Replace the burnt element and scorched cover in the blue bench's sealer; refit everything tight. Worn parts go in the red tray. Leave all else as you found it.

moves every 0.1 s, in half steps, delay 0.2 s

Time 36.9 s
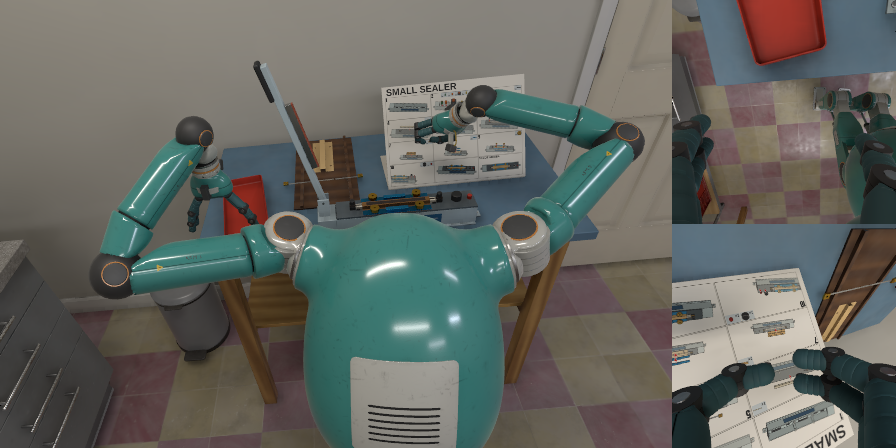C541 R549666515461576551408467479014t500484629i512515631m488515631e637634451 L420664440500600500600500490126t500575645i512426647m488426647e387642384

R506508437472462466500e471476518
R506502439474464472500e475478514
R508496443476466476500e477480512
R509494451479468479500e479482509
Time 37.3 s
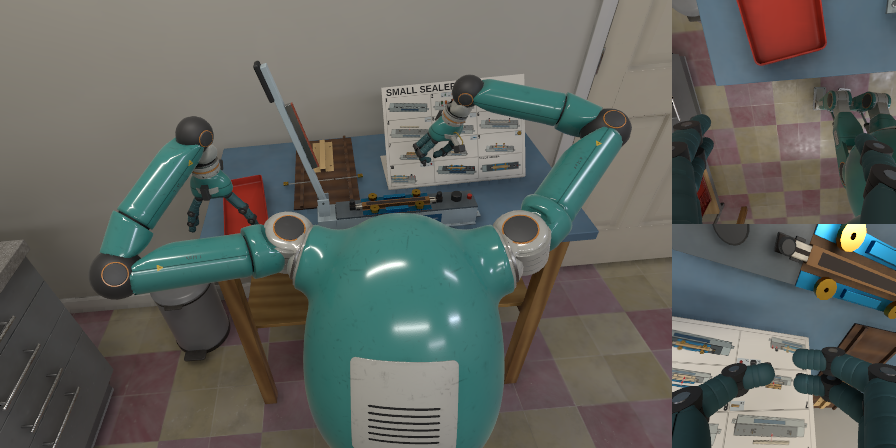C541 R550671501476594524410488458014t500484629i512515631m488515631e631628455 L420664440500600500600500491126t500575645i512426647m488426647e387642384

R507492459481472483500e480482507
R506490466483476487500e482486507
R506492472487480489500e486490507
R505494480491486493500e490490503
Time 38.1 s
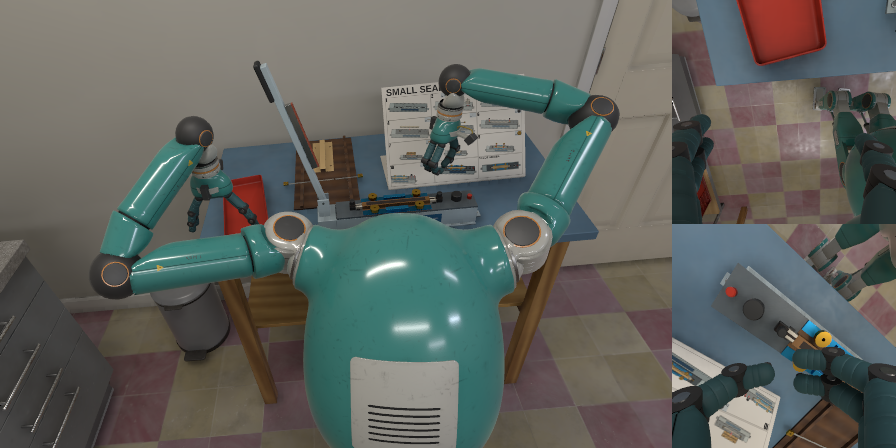C541 R553668484495600495428493431014t500484629i512515631m488515631e625622457 L420664440500600500600500490126t500575645i512426647m488426647e387642384

R500524498
R500546498
R500552498500500498500
R498544498
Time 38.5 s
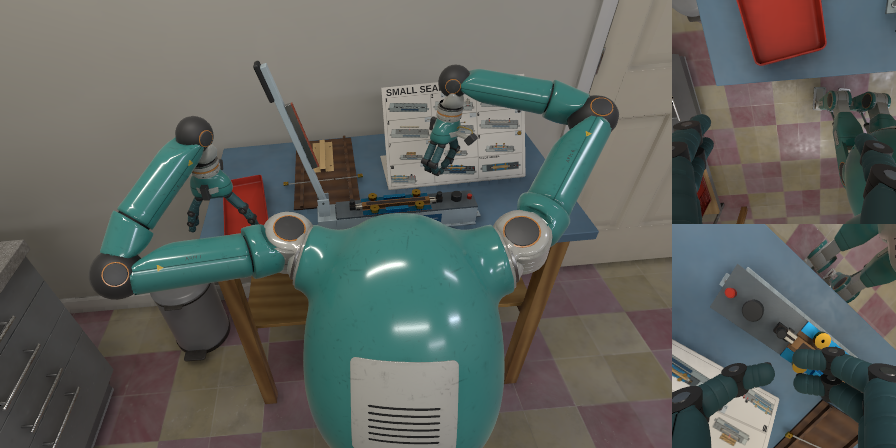C541 R553668484495600495428493431014t500484629i512515631m488515631e625623458 L420664440500600500600500490126t500575645i512426647m488426647e387642384

R498526498
R500510500
hold
hold
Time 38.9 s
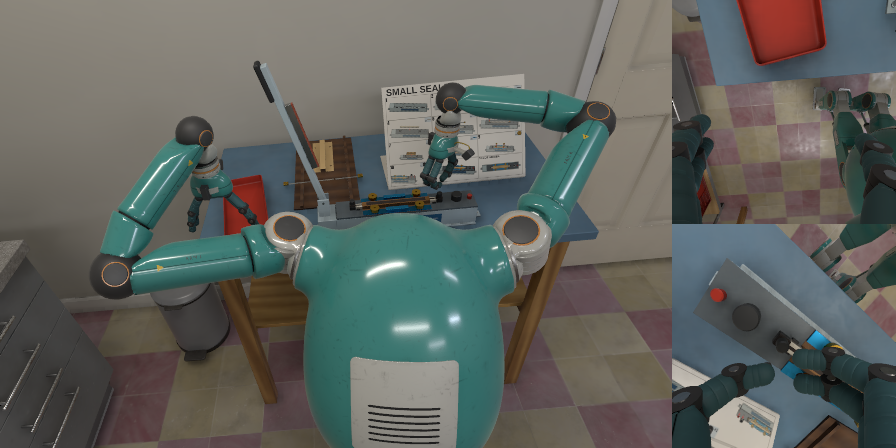C541 R553679484496600495428493430014t500484629i512515631m488515631e626626459 L420664440500600500600500491126t500575645i512426647m488426647e387642384

R500516498
R500532498
R500532500500502500500
R500522500e502502500
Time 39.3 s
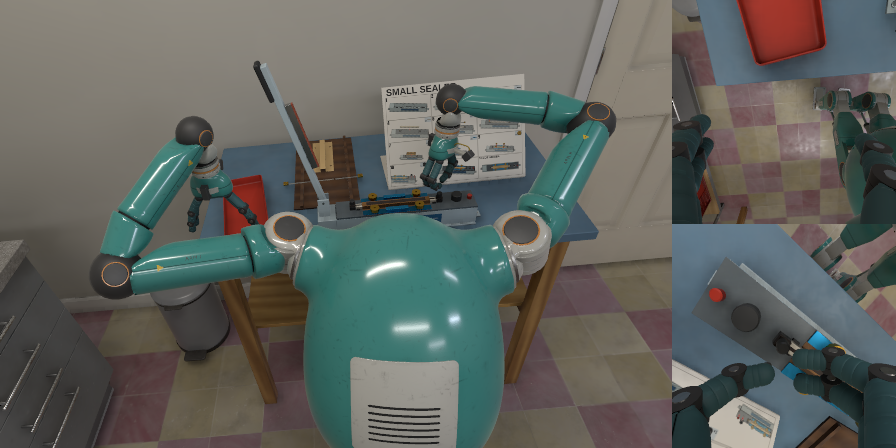C541 R553680483495600495428493431014t500484629i512515631m488515631e626627459 L420664440500600500600500490126t500575645i512426647m488426647e387642384

R500518500
R500514500
R500510500
hold
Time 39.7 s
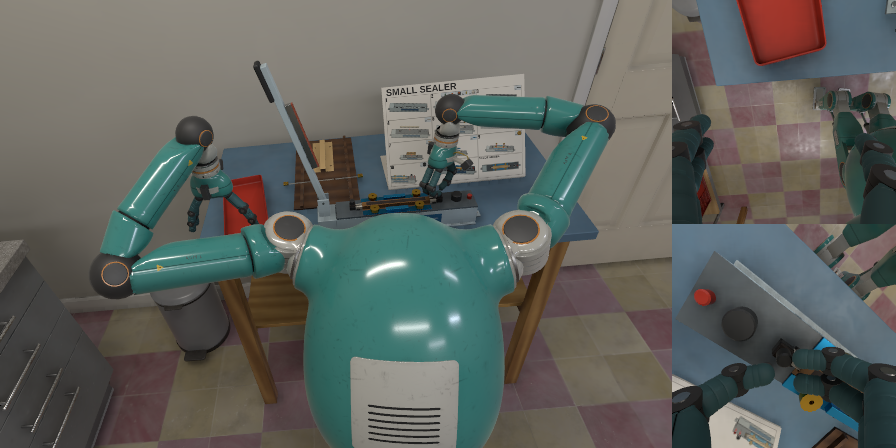C541 R553686483495600495428493431014t500484629i512515631m488515631e626629460 L420664440500600500600500490126t500575645i512426647m488426647e387642384

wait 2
R500502500t500505500i500495500m500495500
hold
Rt500505500i500499500m500495500
Rt500501500m500495500
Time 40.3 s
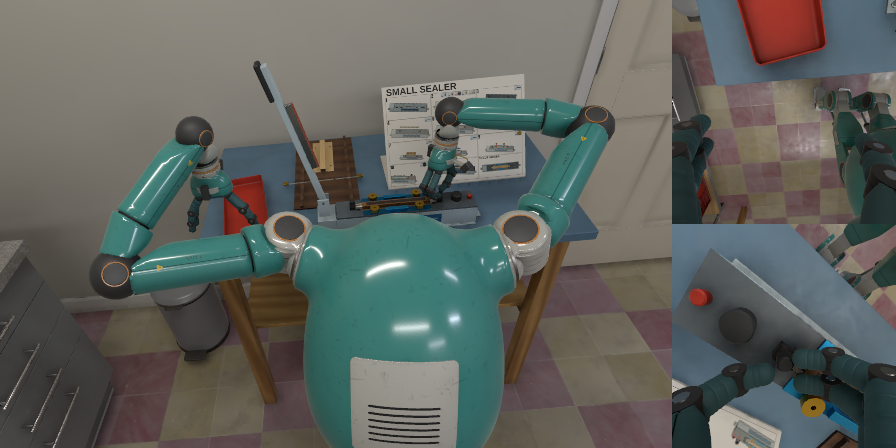C541 R553687483495600495428493431012t500485629i512514631m488514631e627629460 L420664440500600500600500490126t500575645i512426647m488426647e387642384

Rt500499500i500501499m500495500
Rm500495500
Rt500503498i500496498m500498498
Rt500507496i500493497m500497497
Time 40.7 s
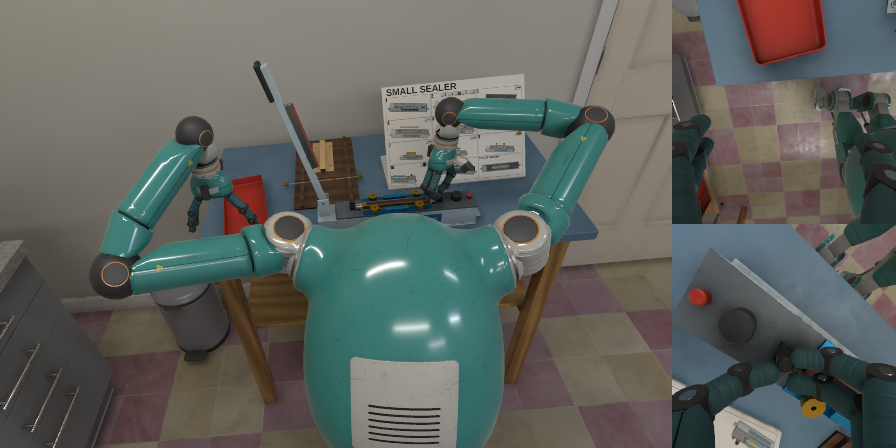C541 R553687483495600495428493431006t500488630i512514631m488508631e627629460 L420664440500600500600500490126t500575645i512426647m488426647e387642384

Rt500505497i500495498m500500498
Rm500500499
Rt500504498i500495498
R500498500m500499500
Ri500494498
R500496500t500505497
Rm500499500
R500496500t500506497i500493497m500499500
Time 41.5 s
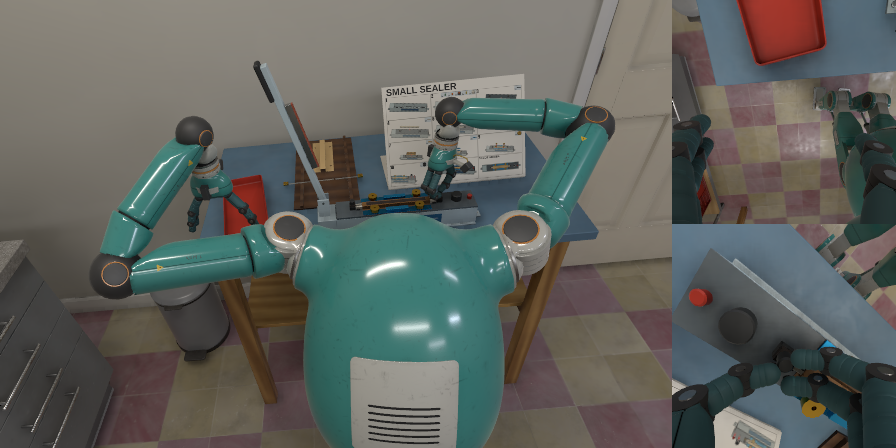C541 R553687483495600495428493431003t500488629i512513631m488504628e627629460 L420664440500600500600500490126t500575645i512426647m488426647e387642384

R500494498t500507496i500492496m500498499
Rt500508495i500491496m500498499
R500494498t500509494i500490495m500497499
R500492500t500510493i500490494m500497498
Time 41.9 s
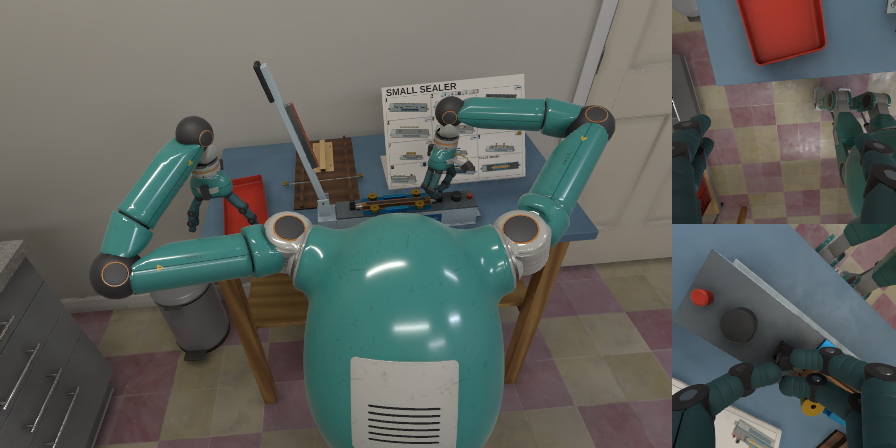C541 R553687483495600495428493431002t500489630i512513631m488503628e627629460 L420664440500600500600500490126t500575645i512426647m488426647e387642384

R498490498
R498488498t500511493i500488493m500497499
R498486498
R498484498i500487493
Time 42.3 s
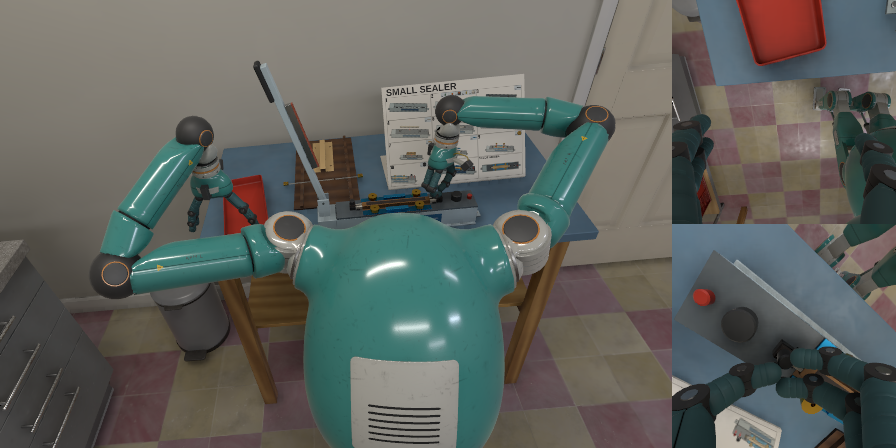C541 R553686483495600495428493431000t500489630i512513632m488500627e627629460 L420664440500600500600500490126t500575645i512426647m488426647e387642384

R500486498t500511493
R500490500
R500490500
R500488500
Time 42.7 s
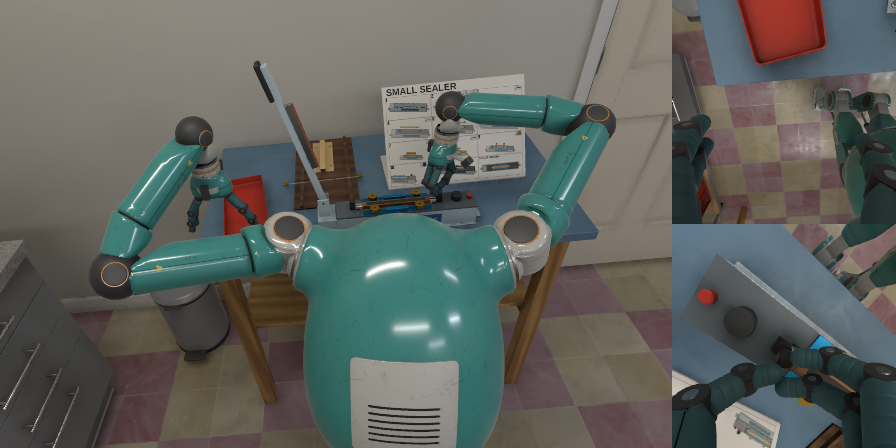C541 R553683483495600495428493431000t500490630i512514632m488500627e626628459 L420664440500600500600500490126t500575645i512426647m488426647e387642384

R500488500
R500492500
R500496500i500486492
hold
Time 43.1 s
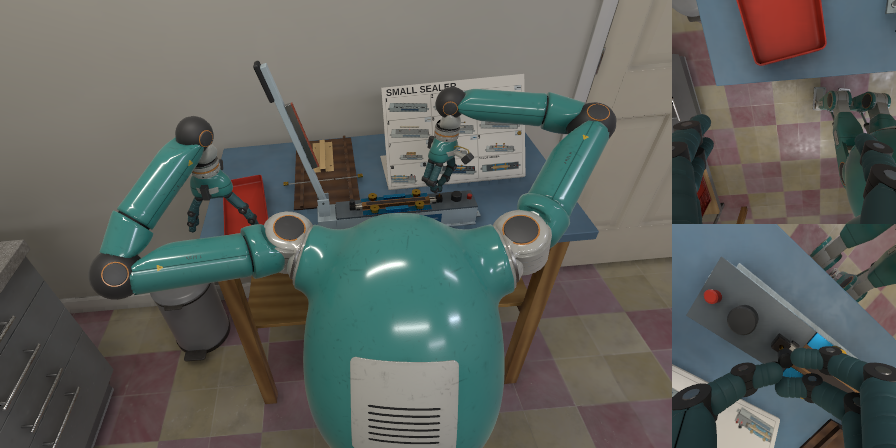C541 R553681483495600495428493431000t500490630i512514633m488500627e626627459 L420664440500600500600500490126t500575645i512426647m488426647e387642384

hold
hold
R532508494502478500500t500509495i500488493m500499500
R565516486502456500500t500507495e549516461
R595522478502440500500t500507496i500489494m500500501e568518437
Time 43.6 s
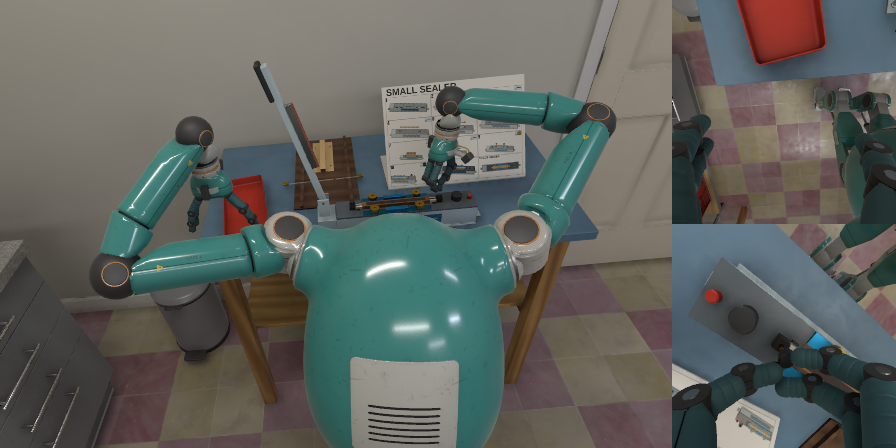C541 R553681483495600495428493431000t500490630i512514633m488500627e626627459 L420664440500600500600500490126t500575645i512426647m488426647e387642384

R611526475502428500500t500506496i500490494m500501500
R612534472502424500500m500501500
R605544475500428500500t500505497
R579562483500446498500i500491495m500501501
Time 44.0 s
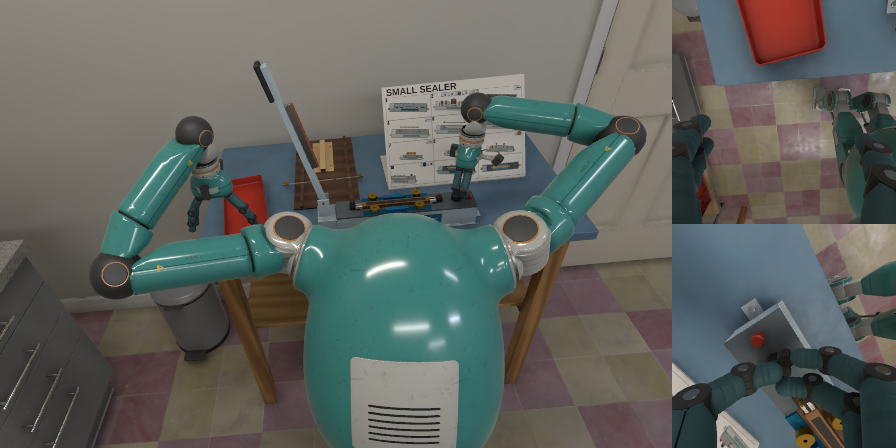C541 R571685479497600495462494408000t500490631i512513632m488500628e639631447 L420664440500600500600500491126t500575645i512426647m488426647e387642384

R551576489500464498500
R524568494500482498500
R508546499500494500500
R500530500
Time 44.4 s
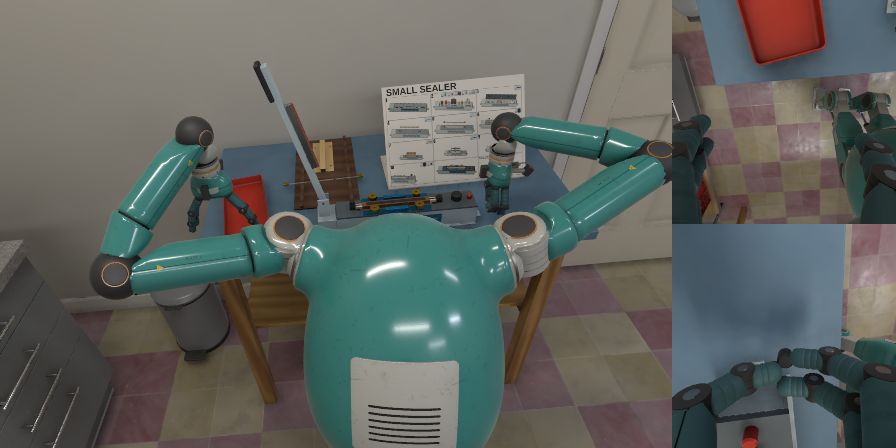C541 R589698474500600493503493400000t500490631i512513632m488501628e649637433 L420664440500600500600500491126t500575645i512426647m488426647e387642384

R500522500
R500512500
Rt500504497
hold
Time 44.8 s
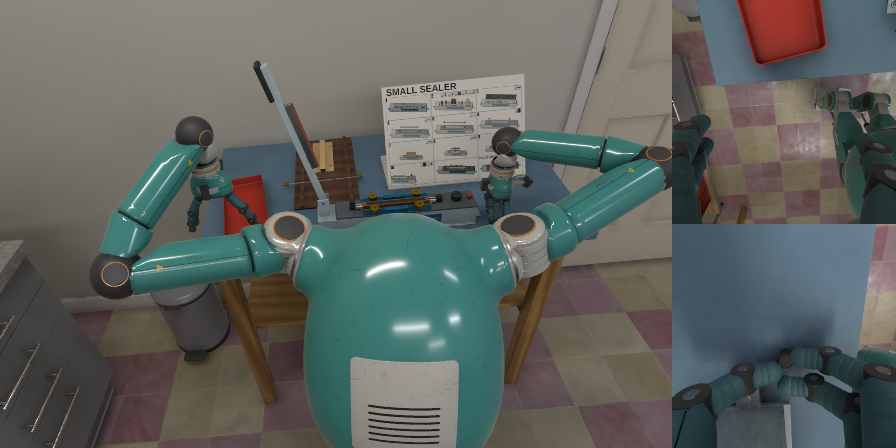C541 R590705474500600493505493400000t500490631i512513632m488501629e650640433 L420664440500600500600500491126t500575645i512426647m488426647e387642384

hold
R500500500 L502500502
hold
hold
hold
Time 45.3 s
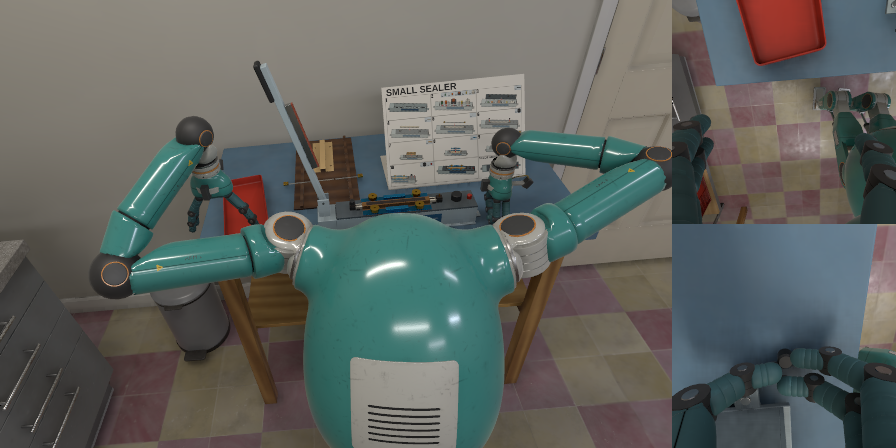C541 R590706474500600493505493400001t500490630i512513632m488501629e650640433 L420664440500600500600500490126t500575645i512426647m488426647e387642384

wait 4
Rt500503498i500494497
Rt500501499i500498499
Rt500499500i500501500m500501500
Rt500497500i500503500m500503500
Rt500496500i500504500m500504500
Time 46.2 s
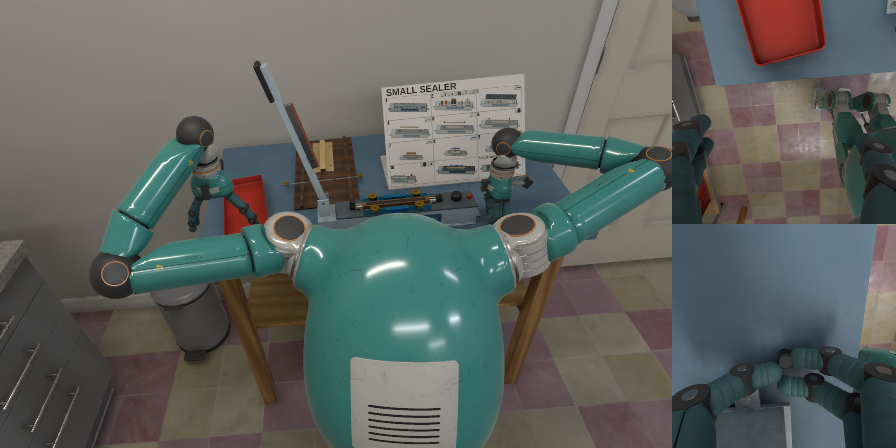C541 R590706474500600493505493400001t500489630i512513632m488501629e650640433 L420664440500600500600500490126t500575645i512426647m488426647e387642384

Rt500494500i500506500m500509501
Rt500495499i500504499m500512501
Ri500500499m500511501
Rm500507501
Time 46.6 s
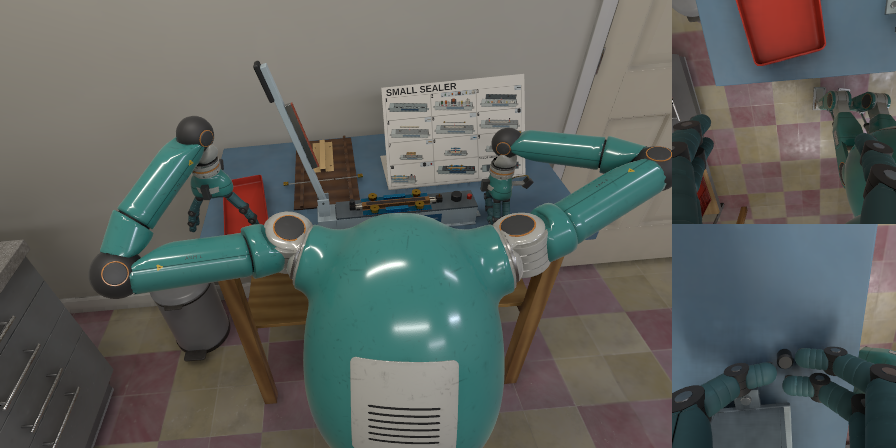C541 R590706474500600493505493400011t500484630i512518632m488508629e650640433 L420664440500600500600500490126t500575645i512426647m488426647e387642384

hold
R500496500
R500478500
R498456500
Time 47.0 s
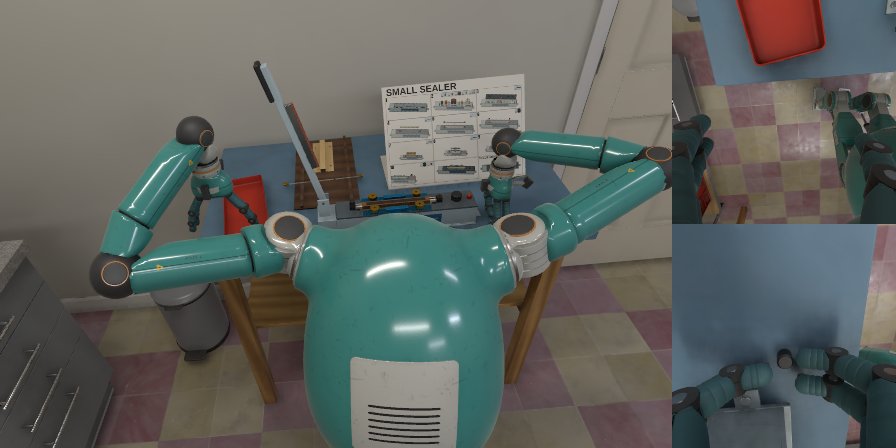C541 R590706474500600493505493400017t500482629i512517631m488516630e650640433 L420664440500600500600500490126t500575645i512426647m488426647e387642384

R488432501500502500500
R474422502500506500500t500501500
R446434502498514500500t500503499i500498499m500499500
R418452504498520500500t500501500i500500499m500501500e458478567
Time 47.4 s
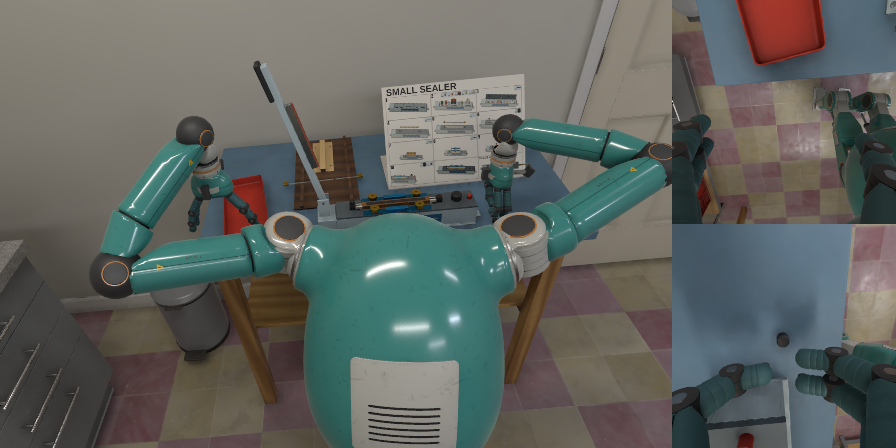C541 R588694474500600494504494400018t500482629i512517631m488517630e649638433 L420664440500600500600500491126t500575645i512426647m488426647e387642384

R398472507500526498500t500502499i500498499m500499499e442478584
R386484508500530500500t500503499i500497499m500497499e430482589 L498500500
R380490508500530500500e420482588
R380490506500530500500e411480580
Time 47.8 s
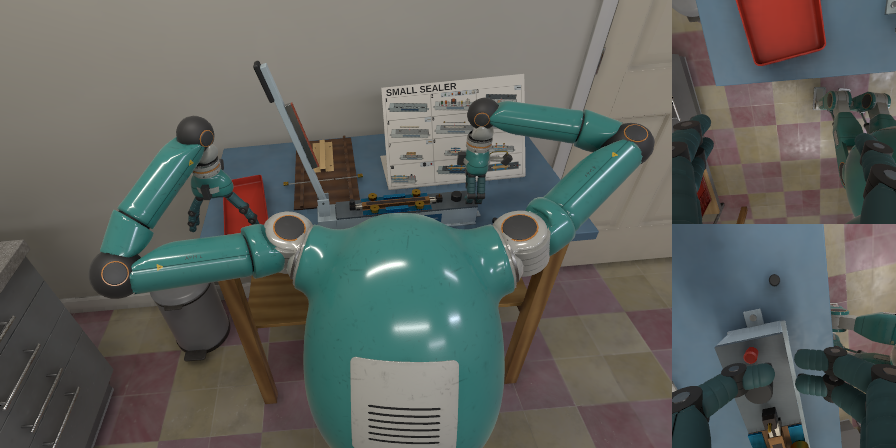C541 R570685475500600494488494401015t500484629i512516630m488516630e641633446 L420664440500600500600500490126t500575645i512426647m488426647e387641384

R382492506498532502500t500498501i500501501m500501501e405482571
R382490506498532502500i500501501e400480561
R382490508500532500500m500501501e397478551
R382490508500530500500t500499501e395478541
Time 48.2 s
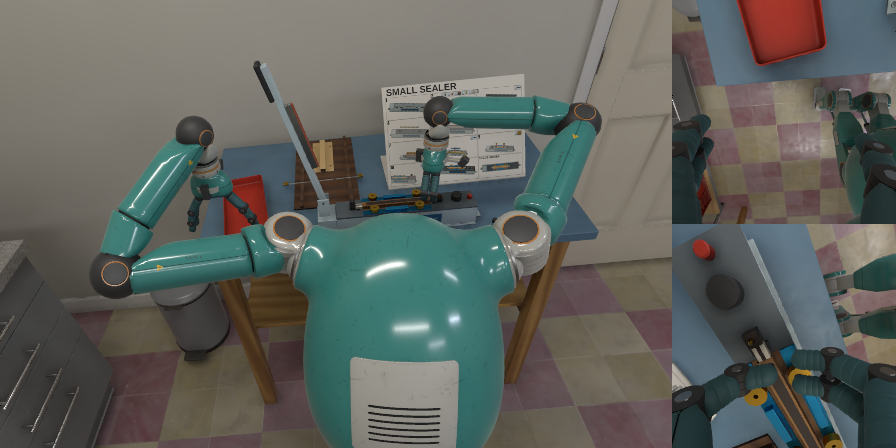C541 R544683477498600494465494407011t500485628i512514630m488514630e621629464 L420664440500600500600500490126t500575645i512426647m488426647e387642384

R382490508500530502500e394480531
R382490506500530502500e393480521
R384490506500530502500
R388490508500528502500
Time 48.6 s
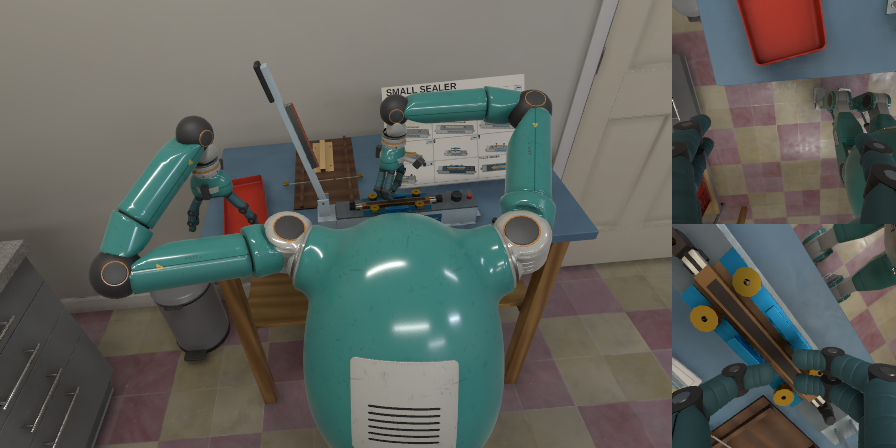C541 R521681479497600494447494415014t500484629i512515630m488515630e598624474 L420664440500600500600500490126t500575645i512426647m488426647e387641384

R412492506500524502500
R440494504500516502500
R470498502500508502500
hold
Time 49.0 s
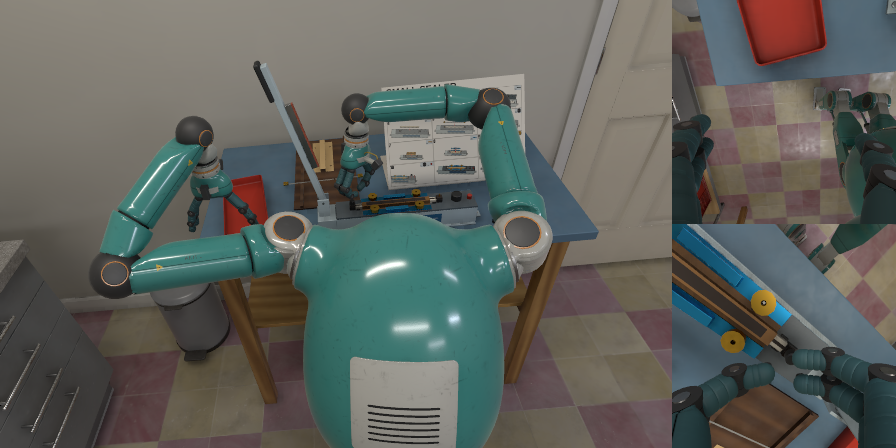C541 R498680480496600495431493428014t500484630i512515630m488515630e576622476 L420664440500600500600500490126t500575645i512426647m488426647e387642384

R500500500
hold
R500504500
R500518502e500500500
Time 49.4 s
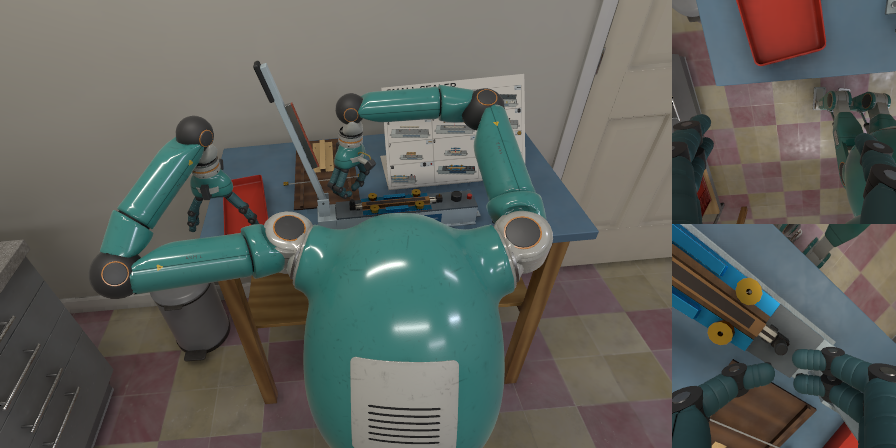C541 R494679480495600495428493431014t500484630i512515630m488515630e572622476 L420664440500600500600500490126t500575645i512426647m488426647e387642384

R500530502e500504502
R500528502e500508504
R500524500e500514506
R500518500
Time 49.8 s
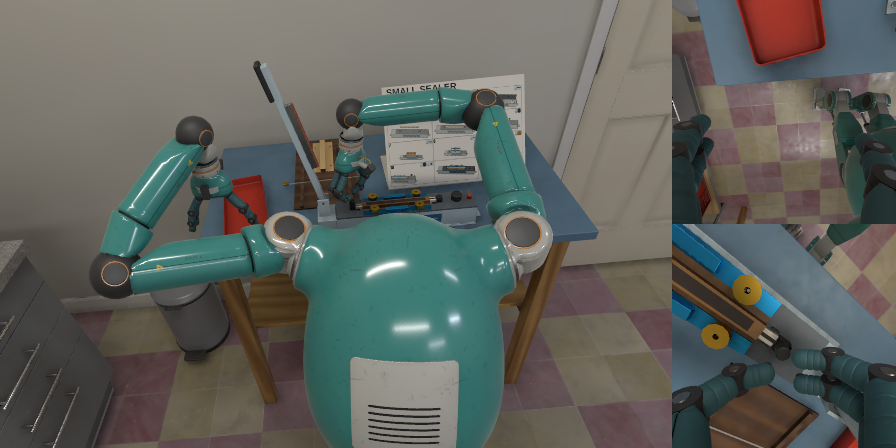C541 R494683481495600495428493431014t500484630i512515630m488515630e572623476 L420664440500600500600500490126t500575645i512426647m488426647e387642384

R500514500
R500508500
hold
hold
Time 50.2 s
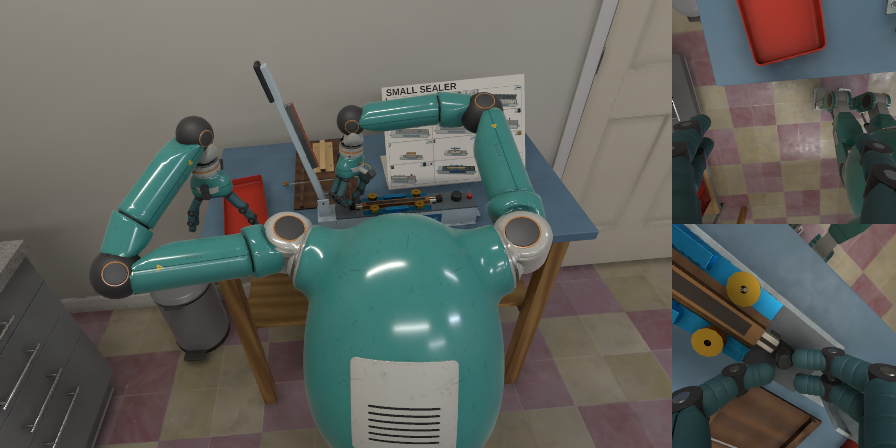C541 R494687481495600495428493431014t500484630i512515630m488515630e572625477 L420664440500600500600500491126t500575645i512426647m488426647e387642384

Rt500501500
R502502500t500505500i500495500m500495500
Rt500505500
Rt500505500i500498500m500495500
Rt500499500i500501500m500495500
Rm500495500
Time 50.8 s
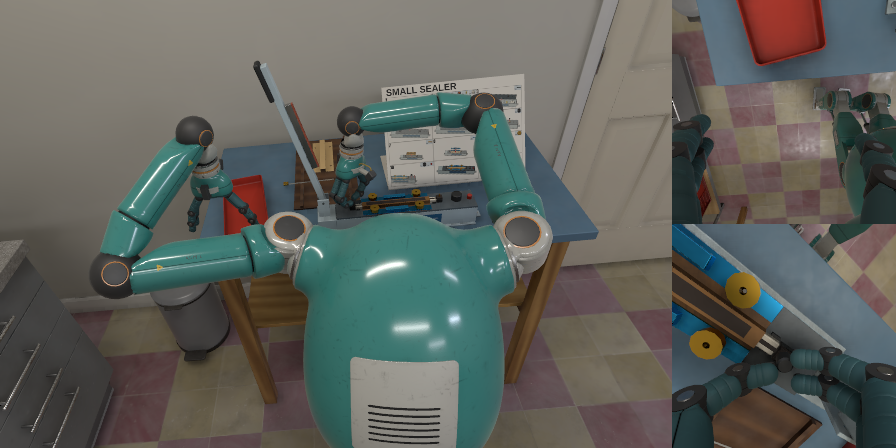C541 R494688480495600495428493431008t500487630i512513631m488512630e572626477 L420664440500600500600500490126t500575645i512426647m488426647e387642384

Rm500495500
Rt500502499i500498499m500500499
Rt500505497i500495498m500499498
Rt500507496i500494497m500498497
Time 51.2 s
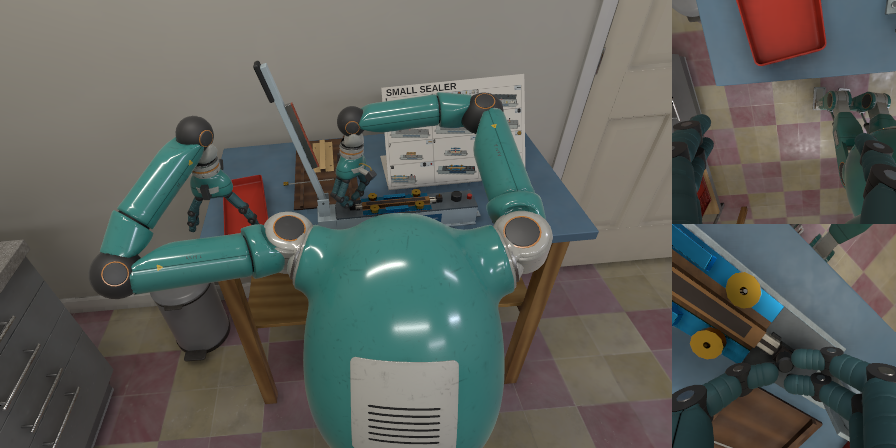C541 R494688481495600495428493431006t500487630i512514631m488506630e572626477 L420664440500600500600500490126t500575645i512426647m488426647e387642384

Rt500504498i500496498m500499499
Rt500504498i500495498m500499500
R500498498
hold
R500496500t500505497m500499500
Ri500494498
R500494500t500506497
Ri500493496m500498499
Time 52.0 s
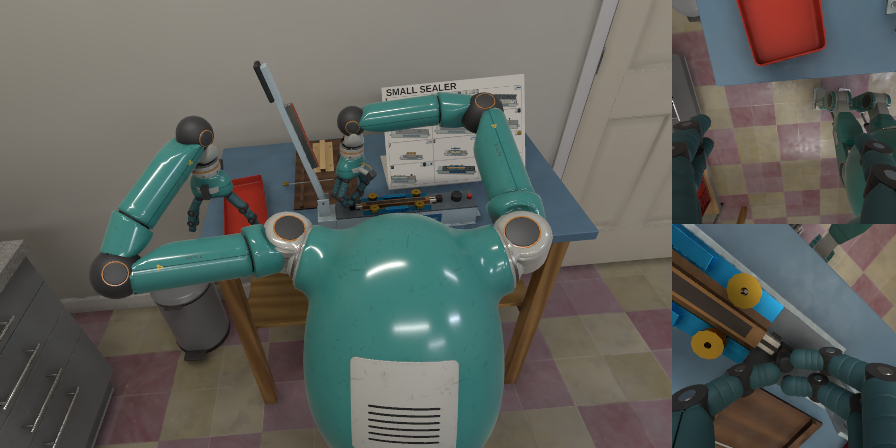C541 R494687481495600495428493431003t500489629i512513631m488504629e573625477 L420664440500600500600500490126t500575645i512426647m488426647e387642384

R498494498t500507496i500492496
R498494498t500508495i500491495m500497499
R498492500t500509494m500497499
R498490500t500510493i500490494m500498498
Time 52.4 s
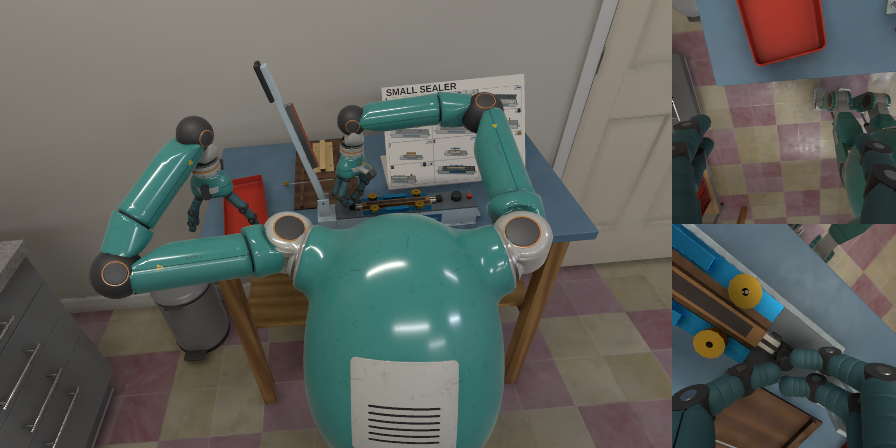C541 R494687481495600495428493431002t500489630i512513631m488503628e573625477 L420664440500600500600500490126t500575645i512426647m488426647e387642384

R498488498t500511493i500488494m500497499
R498486498t500511493i500488493
R498482498i500487492
R498478498t500512492m500497499
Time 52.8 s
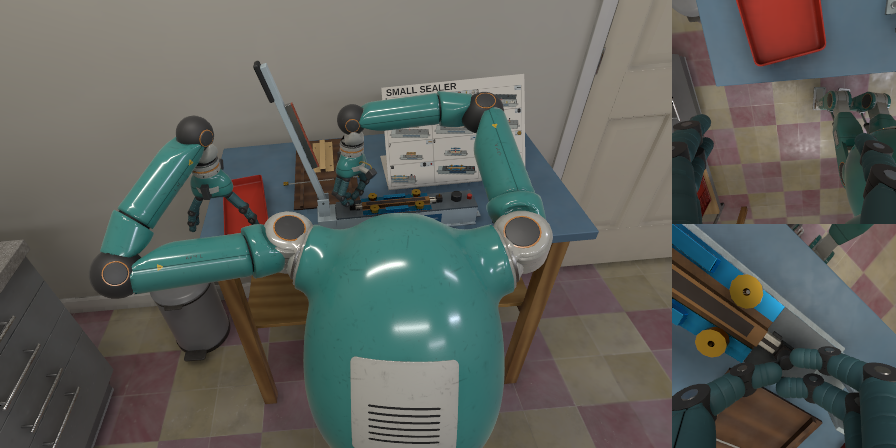C541 R494686481495600495428493431000t500489631i512513633m488500627e573625477 L420664440500600500600500490126t500575645i512426647m488426647e387642384

R500486498
R500492500500502498500
R500490502t500510494i500486492m500498499
R500490500t500506496i500489493m500501500
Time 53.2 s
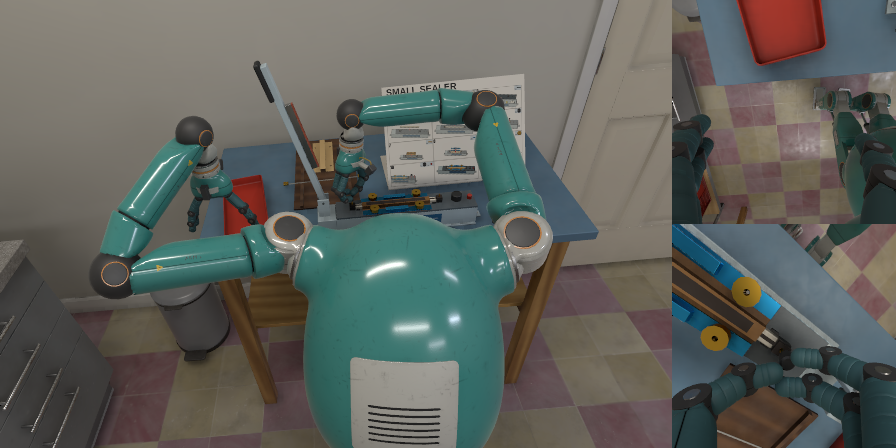C541 R494683480495600495428493431000t500491630i512514633m488500628e573624476 L420664440500600500600500490126t500575645i512426647m488426647e387642384

R500492500t500505497i500489494m500501501
hold
R500498500i500490494
hold
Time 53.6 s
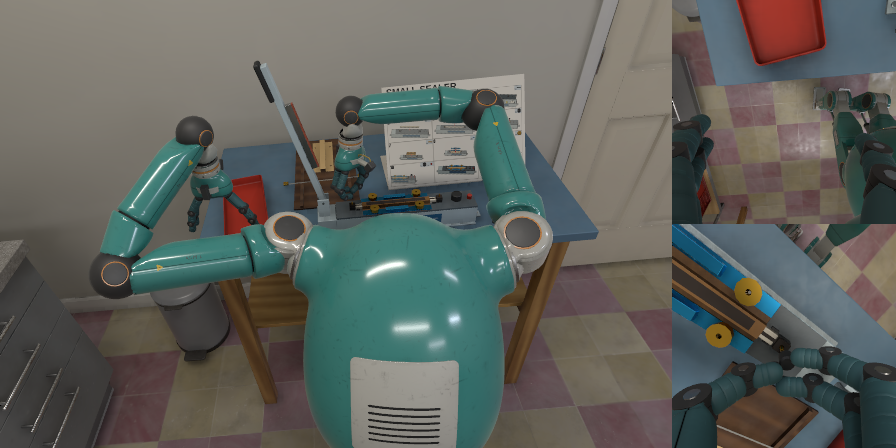C541 R494681480495600495428493431000t500490631i512513633m488501628e572623476 L420664440500600500600500490126t500575645i512426647m488426647e387642384

hold
R512512525502482500500
R524526555502464500500t500505497i500491495m500501501e515524511
R533538578500448500500t500504498e519542517
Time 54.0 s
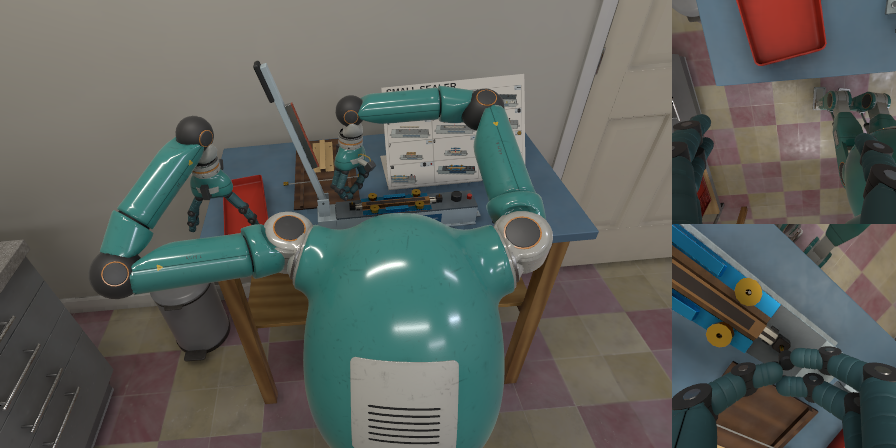C541 R494681480495600495428493431000t500490631i512513633m488501628e572623476 L420664440500600500600500490126t500575645i512426647m488426647e387642384

R540546593502438500500e515550519
R543550599502434500500t500504497e511552517
R541550597502434500500t500505496e503548514
R536554588500440500500e497546510
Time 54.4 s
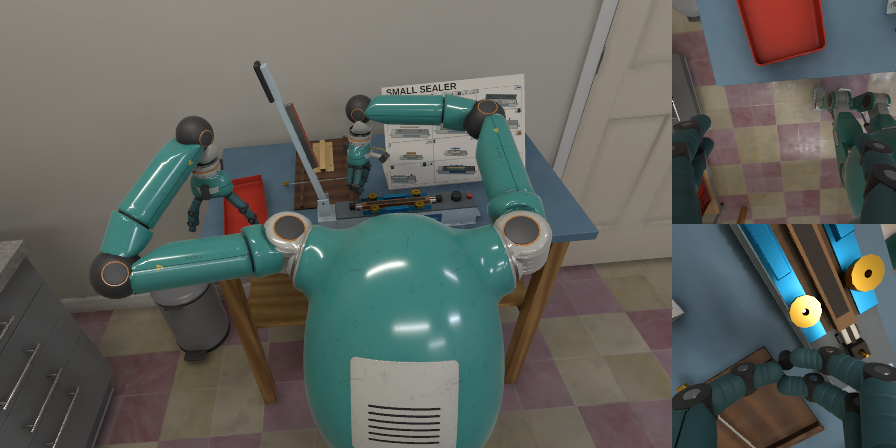C541 R502689498498600494462494408000t500490631i512513633m488501629e575631479 L420664440500600500600500490126t500575645i512426647m488426647e387642384

R531556572500450502500e495540510
R519546545502468500500t500506497i500491495e498530504
R507532518502486500500
R500528502
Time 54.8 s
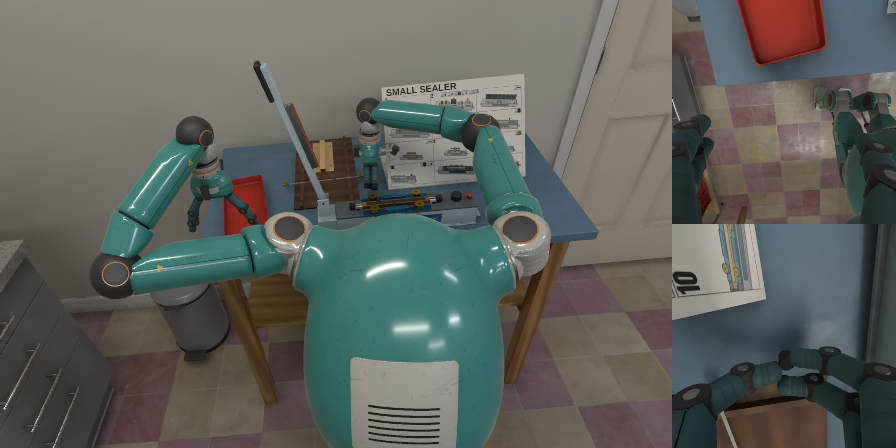C541 R510701516500600492501492400000t500490631i512513632m488501629e575641482 L420664440500600500600500491126t500575645i512426647m488426647e387642384

R500520500
R500510500
R500504500
hold
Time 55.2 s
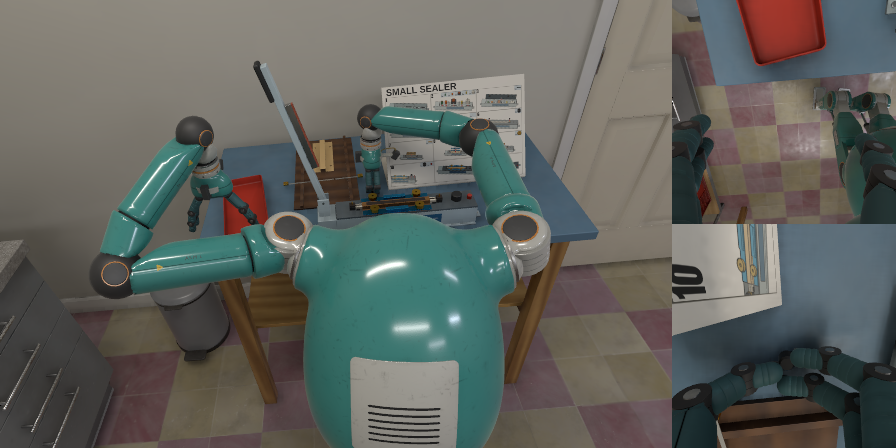C541 R510706517501600493505493400000t500490631i512514633m488501629e575645483 L420664440500600500600500490126t500575645i512426647m488426647e387642384

hold
R500500500
hold
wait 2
Rt500503498i500494497
